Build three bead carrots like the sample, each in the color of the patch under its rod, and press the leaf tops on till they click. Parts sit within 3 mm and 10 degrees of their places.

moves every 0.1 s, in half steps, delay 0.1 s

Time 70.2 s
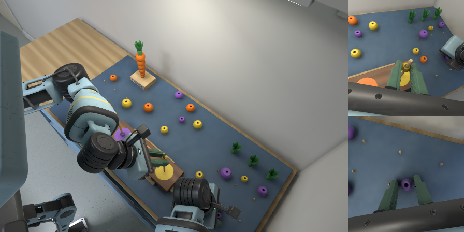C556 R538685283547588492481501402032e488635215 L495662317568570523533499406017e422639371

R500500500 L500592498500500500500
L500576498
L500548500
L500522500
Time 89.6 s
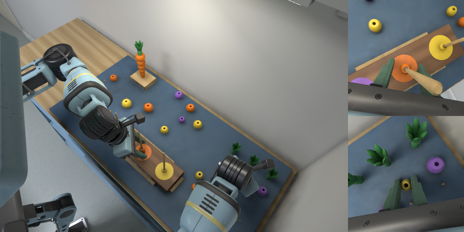C556 R563685313542588523548501412021e487640244 L476676333546588507516499401046e408637393

R500476500 L490478500
R494452501 L484458499
R470438502 L498438500
R445432503 L524426505
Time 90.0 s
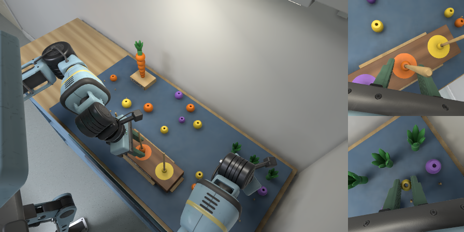C556 R563680313542588523548501412021e487638244 L474671333546588507516499401046e407634394

R429438502e501458453 L553426510e513458473
R417446505500500502500 L573438518e520464465
R411450506 L581458528e520480467
R411448506 L584478540
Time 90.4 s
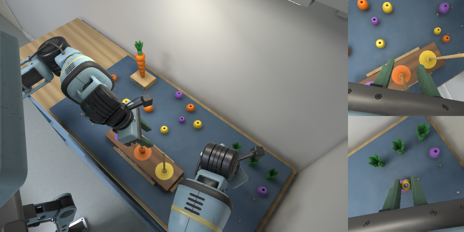C556 R548666314542588524548501412021e488629235 L485656336546589507516499401046e410626388

R411448506 L578504554
R411448506 L568530564
R411450506 L555544572
R409450506 L543548581
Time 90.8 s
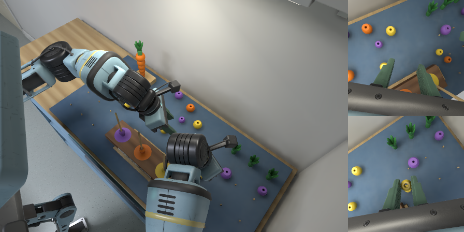C556 R528654315542588524548501412021e486623230 L501656346545589506516499401046e414627384

R409448506 L534552585
R413450505 L525554581
R425458505e487464507 L517550564
R444468505 L511544543
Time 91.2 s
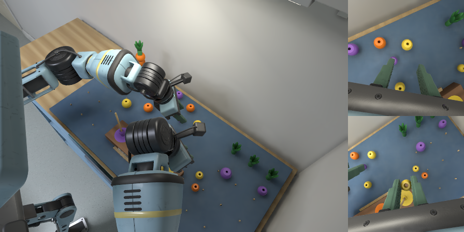C556 R509643317541588524548501412021e484616230 L509667364546589506516499401046e413634387

R470482502 L506526519
R490496500 L503510505
hold
hold
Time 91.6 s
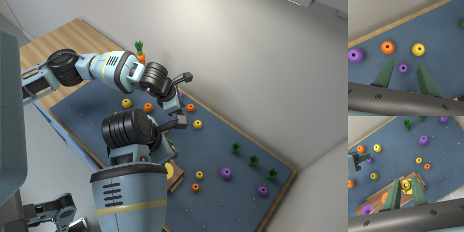C556 R501639317541588524548501412021e483612231 L511673370546589507516499401046e412637388

R482504500 L498522500
R465510501 L498542498500498502500
R474514501 L498548500
R492516500 L502540498
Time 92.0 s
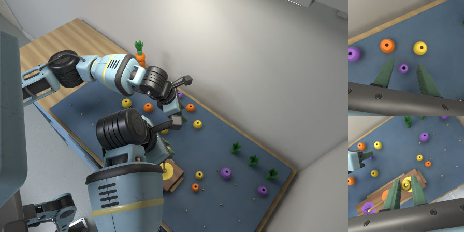C556 R497640317541588524548502413021e483612231 L510678370545589507517499401046e412640388

R500522500 L500536500
R500528500500500502500 L500528500
R500550500 L500520500
R500572500 L500512500
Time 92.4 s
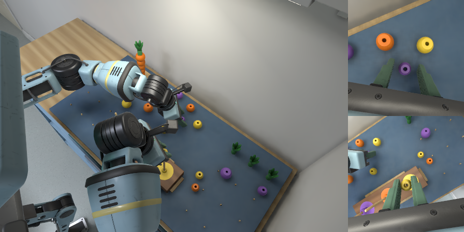C556 R496644317540588524548502412021e484614230 L510686370545589507517499401046e412644389

R500580500
R500580500e509532496
R500580500
R500578500
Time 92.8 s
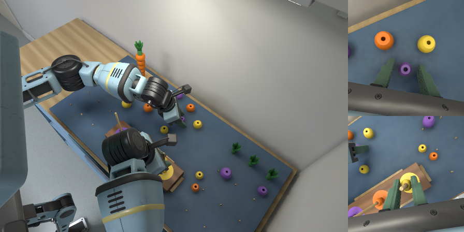C556 R496663318540588524548502412021e487623229 L510687369545589507517499401046e412645389

R500556500
R500532500
R500514500
hold
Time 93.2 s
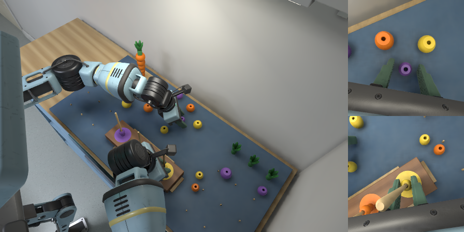C556 R496674318540588524548502412021e488628229 L510687370545589507517500401046e412645389

hold
R500500500500500500515 L500502500500500500477
hold
hold
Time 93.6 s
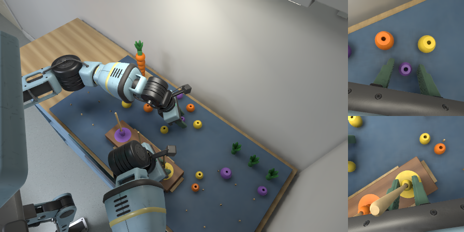C556 R496674318540588524548502412032e488628229 L510687370545589507517500401039e412645389

hold
R498498498 L502496498
R484486491502500498500 L502476498
R472472481 L496450499
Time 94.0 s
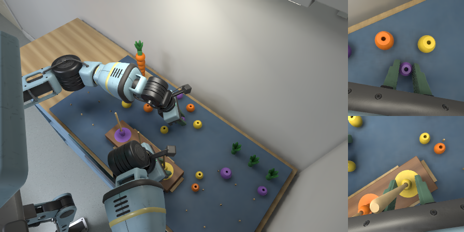C556 R494673317541588524548502412036e488627228 L510685369545589507517500401025e412644389

R473452467501500496500 L474432491
R483438455503500493500e490466459 L448424484
R506430448503500493500e488466441 L430428477
R530434445503500495500e487478435 L421436473500500500500
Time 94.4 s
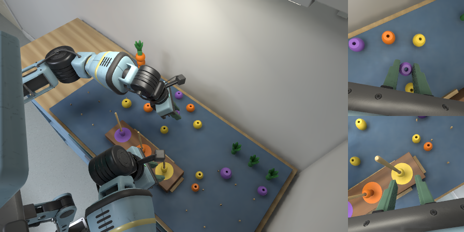C556 R491662309544586526548502413036e486623223 L503672367546589507517500401025e409638392

R553454448503500495500 L419438472
R567480456503500495500 L417440472
R575514479503502493500 L417438472e460462526
R578542503503502493500 L419438474
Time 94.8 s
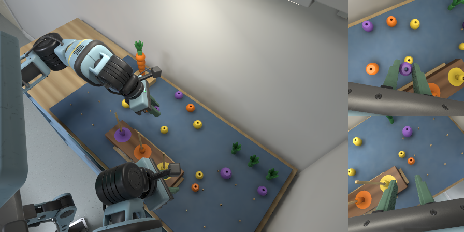C556 R503654299548583528548502412036e484621209 L485658361546588507517500401025e400631400

R574554524503500493500 L419438474
R568554533503500493500 L419442474
R551552530503500495500e509520523 L430450477
R531546522503500495500e506516517 L448460484
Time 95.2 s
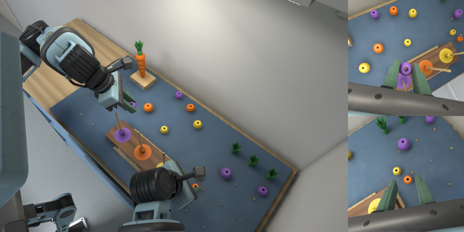C556 R518666304551581529548501412036e486629211 L467645355546588507517500401025e393623404

R515528511 L471478489e490486502
Le496492501
hold
hold
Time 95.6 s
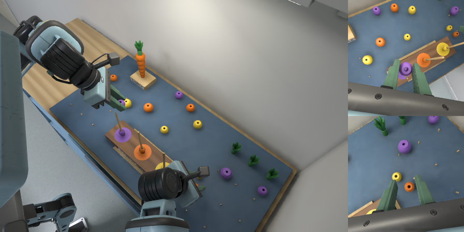C556 R521671305553579530548501412036e487630213 L462640353546589507517499401025e391620404

R500520500 L481508486
R500540500 L466514472
R500546500 L476516480
R500542500 L493516493
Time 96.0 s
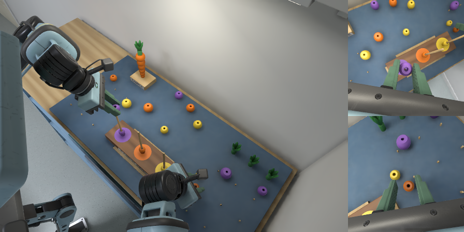C556 R521677306553579530548501412036e487633213 L457643350546589507517500401025e390620405

R500536500 L500522500498500502500
R500528500 L500532500
R500520500 L500560500
R500510500 L500588500
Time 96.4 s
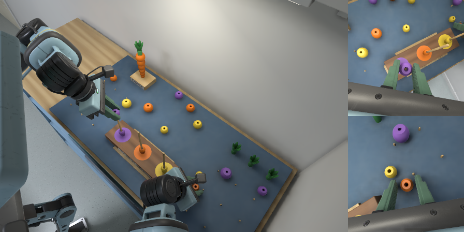C556 R521684306553579530548501412036e488636213 L457649349545589507517499401025e390623405

R500506500 L500600500e495548515
L500596500
L498568500
L498538500
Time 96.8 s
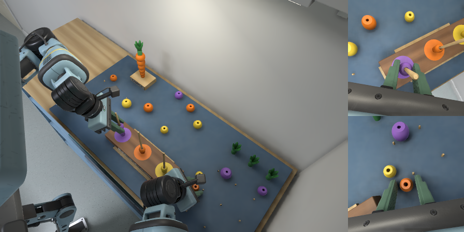C556 R522685306553579530548501412036e488637213 L457671349545589507517499401025e390635409

L500514500
hold
hold
R500500500500498500488 L500502500500500500515
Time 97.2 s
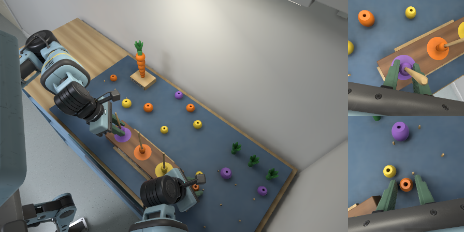C556 R522685306553579530548501412036e488637213 L457672349545589507517499401025e389636409

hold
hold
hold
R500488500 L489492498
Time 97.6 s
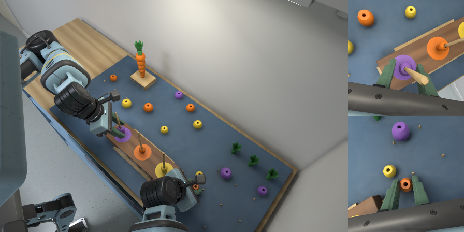C556 R522685305553579530549501413025e488637213 L457673349545589507517499401040e389636409

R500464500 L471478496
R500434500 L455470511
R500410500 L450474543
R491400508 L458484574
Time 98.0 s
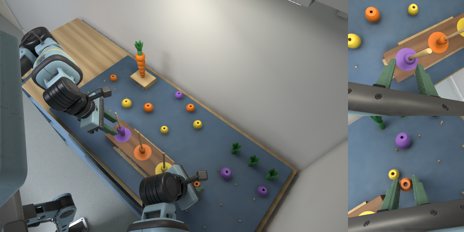C556 R521674305553579531549501413026e487634212 L450668351545589507517499401040e386634411

R479400517e494448520 L472496595e408508539
R468404523500500500497 L482504604e406512531
R463408528 L485504605e411518524
R454414534 L485504607e416516517
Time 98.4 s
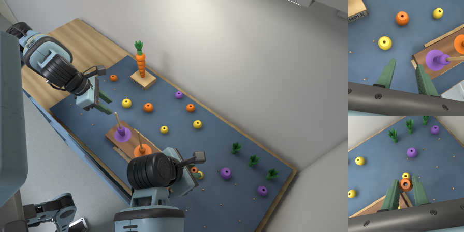C556 R516652309553579531549502413025e486623216 L444667372545589506517499401040e366636419

R445424540 L485506607e421514512
R436440548 L485506605e432510506
R425464554 L485506605502500500500
R418486557 L487506607
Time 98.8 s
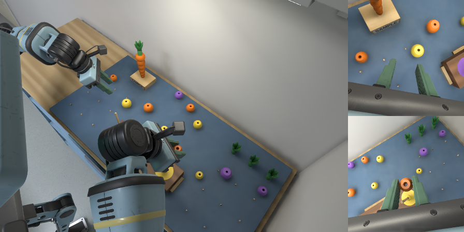C556 R501637320552579531549502413025e483611230 L440669398545589507516499401040e346640421

R416502560 L485508605
R423506554 L486514593
R438508545 L490524569
R459506529 L494522542
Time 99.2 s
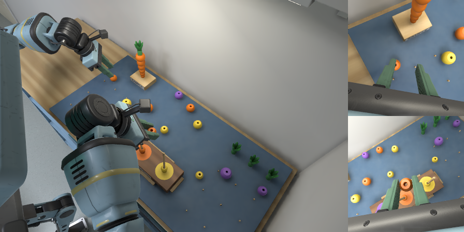C556 R485637331552579531549502413025e480608241 L437671417545589506516499401040e339642421

L499510516
R498500500 L500502502
hold
hold
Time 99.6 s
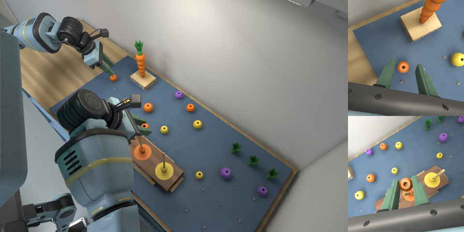C556 R482638333552579531549502413025e479608246 L437673420545589507516499401040e337643421

R480506502 L500520500
R465512499e494494509 L502540500
R473516499e495494505 L500546500
R492516500 L500540498
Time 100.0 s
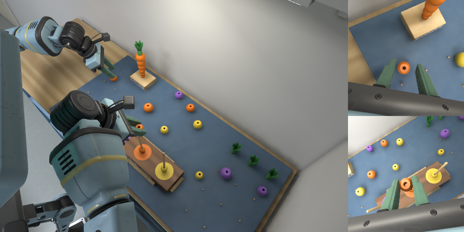C556 R477640333552579531549502413025e478607247 L437680420545589507516499401040e336645421

R500520500 L500534498
R502532500 L500528500
R500560500 L500520502
R500588500 L500512500
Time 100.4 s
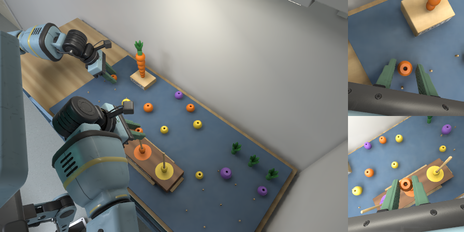C556 R477646334552579531549502413025e479609247 L437686420545589507516499401040e336646421

R500602500
R500598500
R500568498e506528509 L500500500
R498536498
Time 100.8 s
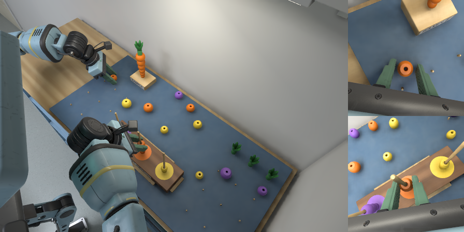C556 R477668334552580531549502413025e483620249 L437687420545589507516499401040e335646421

R498514500
hold
hold
R500500500498502500515 L500500500500500500487
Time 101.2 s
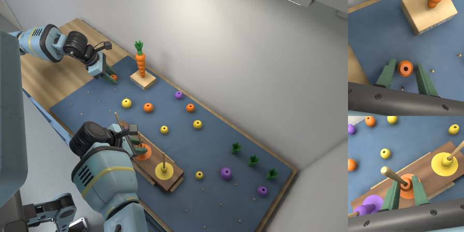C556 R477670334552579531549502413025e483621249 L437687420545589507516499401040e335646421

hold
R500500500500500500500
hold
R500498498 L500496500
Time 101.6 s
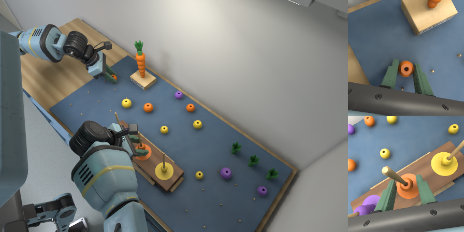C556 R477670334553580530548501412040e483620249 L437687420545589507516499401029e335646421

R488482492500498502500 L500476500
R480460490498494502500 L503454495e504482501
R494440501498492502500 L513442473
R520432520499492504500 L522440447
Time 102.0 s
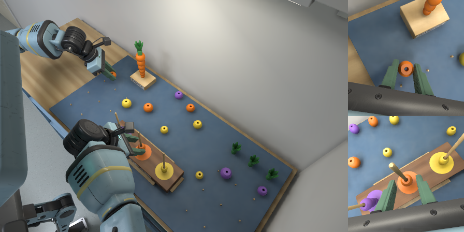C556 R474664332551580531551501414040e482618248 L437680419545589507517499401029e336644421

R546436536497490505500 L530448427
R564440546497490505500 L535454420
R573444546496490503500 L536460415
R577450539498490502500e494498511 L536460415e566476495
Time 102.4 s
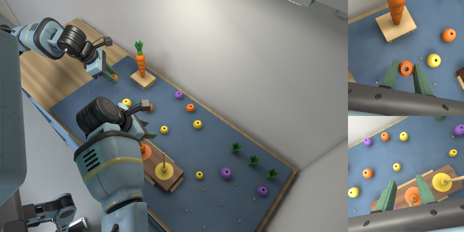C556 R485650341546583533557502418040e481614249 L444669403545589507517500401029e347641421

R585458526498490502500e496500509 L536460415e570470492
R593468506498490502500e500502500 L535460413
R592490479498490502500 L534462414
R585510454498490502500 L534460416
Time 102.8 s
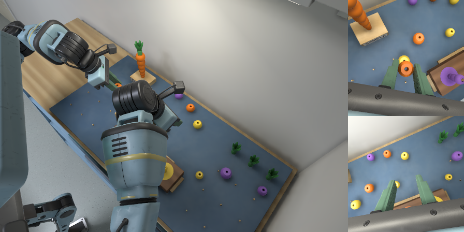C556 R504641344541584535563501422040e480614251 L452660384545589507517500401029e363635419

R570528435498490502500 L535460413
R556540425496490503500 L535460413
R543550422496490503500 L535460413e571460459
R534558426496490503500 L534460416e566456454
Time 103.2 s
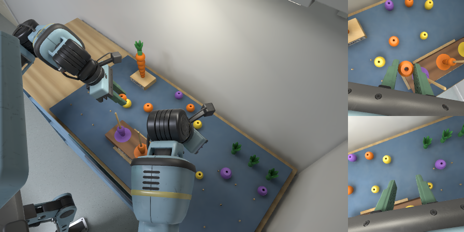C556 R520650327536586536570501428040e486622235 L461650363545589507517500401029e384626410

R528572437496492503500 L534460416
R523584452497492505500 L534462418
R512580471498492502500 L530468429
R503564487498494502500 L522476447
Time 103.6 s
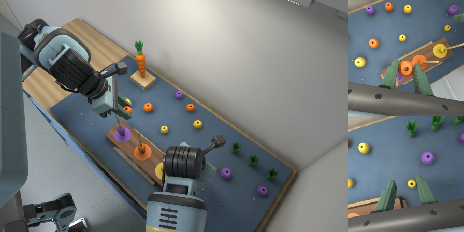C556 R525665317532588536574501432040e488629225 L468643347545589507517500401029e395620401

R499534496 L511486471
R500510500
hold
hold
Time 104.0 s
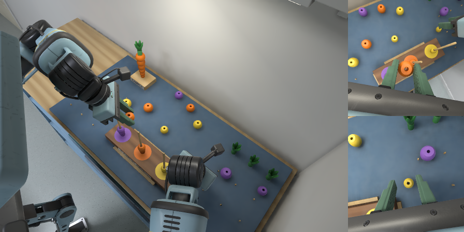C556 R525671316531588536575501434040e488634223 L470640342545589507517500401029e400617395

L527502470498500498500
L548504443
L534508456
L511508485
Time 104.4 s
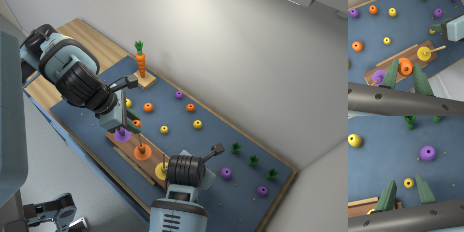C556 R525671316531588536575501434040e488634223 L476641333545589507517499401029e407616388

L500510502
L498514502
L500520500
L500530498
